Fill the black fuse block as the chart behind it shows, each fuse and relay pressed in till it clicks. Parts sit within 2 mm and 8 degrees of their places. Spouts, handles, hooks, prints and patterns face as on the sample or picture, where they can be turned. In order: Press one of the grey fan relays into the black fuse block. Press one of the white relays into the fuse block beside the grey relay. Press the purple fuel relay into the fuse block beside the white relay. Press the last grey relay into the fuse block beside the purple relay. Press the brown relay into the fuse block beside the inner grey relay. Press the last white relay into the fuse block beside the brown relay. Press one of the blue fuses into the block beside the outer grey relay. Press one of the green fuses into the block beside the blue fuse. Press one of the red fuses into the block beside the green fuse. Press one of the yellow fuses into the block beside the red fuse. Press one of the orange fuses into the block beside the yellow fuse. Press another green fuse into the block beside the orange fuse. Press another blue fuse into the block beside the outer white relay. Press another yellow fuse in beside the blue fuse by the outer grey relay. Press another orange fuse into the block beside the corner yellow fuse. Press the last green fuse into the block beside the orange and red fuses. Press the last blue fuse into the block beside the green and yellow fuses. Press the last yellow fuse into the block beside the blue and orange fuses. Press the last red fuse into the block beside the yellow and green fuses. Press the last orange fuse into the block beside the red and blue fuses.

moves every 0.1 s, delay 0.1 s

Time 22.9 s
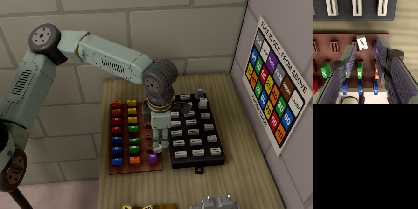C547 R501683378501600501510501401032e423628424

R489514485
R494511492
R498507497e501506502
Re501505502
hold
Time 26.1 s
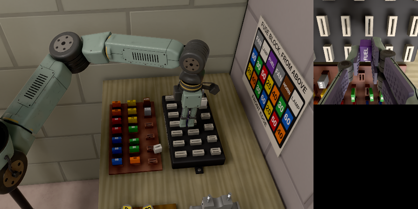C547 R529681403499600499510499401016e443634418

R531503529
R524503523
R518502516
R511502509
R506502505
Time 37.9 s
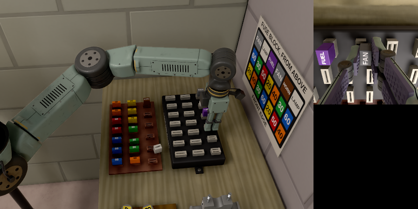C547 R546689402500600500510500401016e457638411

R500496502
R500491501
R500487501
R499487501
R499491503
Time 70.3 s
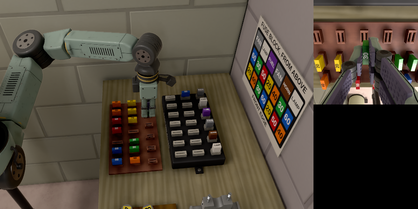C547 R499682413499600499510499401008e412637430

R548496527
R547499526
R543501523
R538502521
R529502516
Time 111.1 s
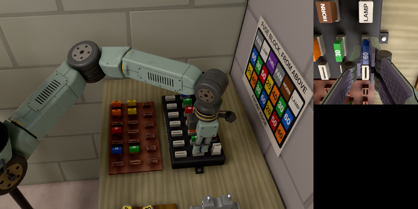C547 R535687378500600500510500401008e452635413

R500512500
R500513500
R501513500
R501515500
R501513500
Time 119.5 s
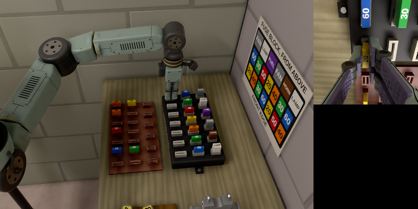C547 R514690438500600500511500401008e426642428

R500504500
R500499500
hold
R500498500
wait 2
R499498500500501500516
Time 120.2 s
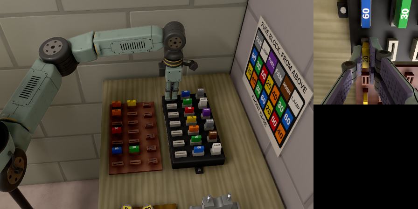C547 R514690438500600500510500401008e426642428

hold
R500498500500500500500
hold
R500501499
hold
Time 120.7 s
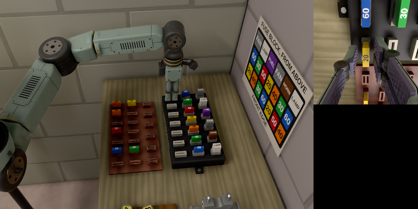C547 R514690438500600500510500401024e426642428

R500495500
R500486500
R496477498
R488469496
R474471493
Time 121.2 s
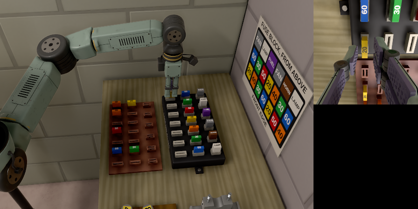C547 R512681437500600500510500401024e424638428

R459483487
R450495484
R446501483e446503506
R446505483
R446510483
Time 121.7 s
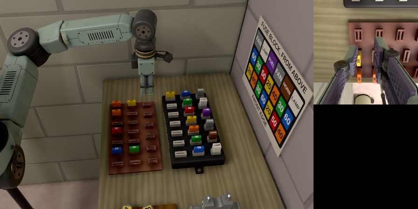C547 R487677430501600501510501401024e399636430

R450513484
R457516486
R467518489
R478519493
R488516496
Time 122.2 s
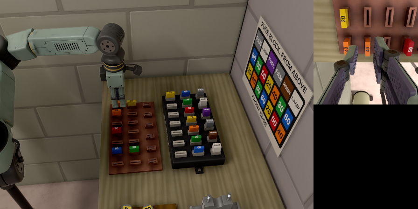C547 R467685423500600500510500401024e378641429

R495511498
R498505500
R500502500
R500501500
hold
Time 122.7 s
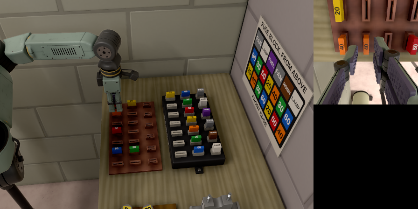C547 R466688423500600500510500401024e377643429

hold
R500513500
R500524500500500500476
R500520500
R500509500
hold
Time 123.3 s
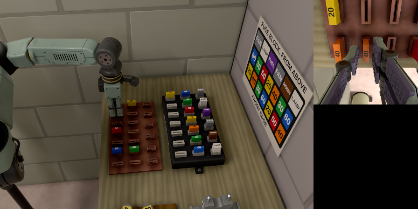C547 R466696423500600500510500401013e376646429

hold
hold
hold
hold
R500499500
R500492500
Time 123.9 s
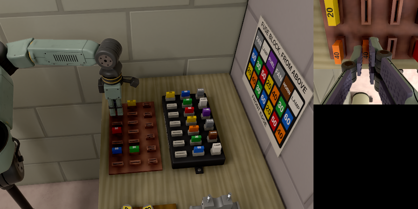C547 R466696423500600500510500401008e376646429

R501483500
R509476501
R519475502
R533478504
R544483505
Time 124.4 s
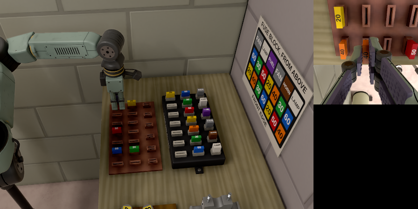C547 R471686423500600500510500401008e385640430

R549490505
R551493505
R551496505
R549498506
R545500505
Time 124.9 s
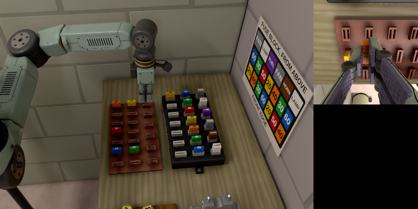C547 R497681426499600499510499400008e411637430

R541501505
R532503504
R522503503
R513503502
R507502501
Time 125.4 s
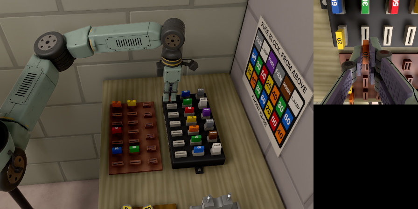C547 R514682428499600500510500401008e426637427

R503502501
hold
R500500500
hold
R500501500
R500506500
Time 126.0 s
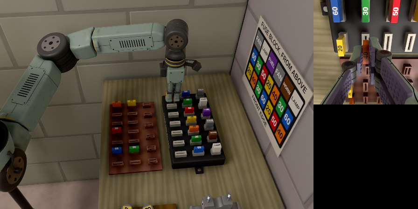C547 R515682428500600500510500401008e427637427

R500511500
R500514500
R500514500
R500513500
R500512500
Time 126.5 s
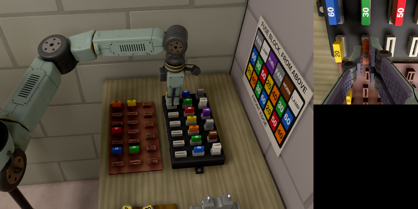C547 R515688428500600500510500401008e426640428

R500512500
R500512500
R500514500
R501514500
hold
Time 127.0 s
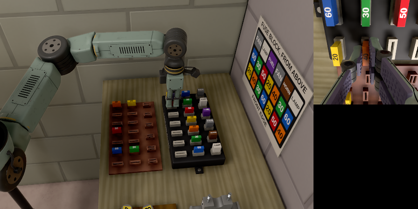C547 R515690428500600500510500401008e426641428

R501509500
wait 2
R500504500
R500499500
hold
R500498500
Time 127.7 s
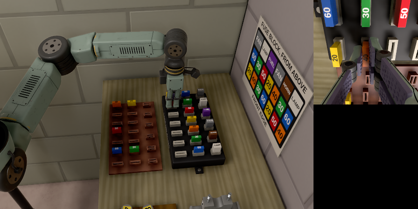C547 R515690428500600500510500401008e426641428

hold
hold
R500498500500500500516
hold
hold
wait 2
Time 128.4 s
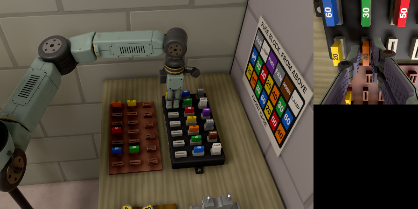C547 R515689428500600500510500401023e426641428

hold
R500496500
R500488500
R498479497
R495471493
